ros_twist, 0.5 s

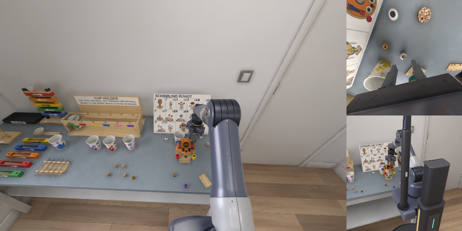R 600 56 840, -15 12 -98, -63 -78 0, 40. Base. Camera 27 157 1528, 76 3 -65, 5 -100 0

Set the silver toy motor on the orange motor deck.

twist: {linear: {x: 0.000, y: 0.000, z: -0.089}, angular: {x: 0.00, y: 0.00, z: 0.00}}
gripper: {position: 0.040}
cmd_vel: {linear: {x: 0.000, y: 0.000}, angular: {z: 0.000}}
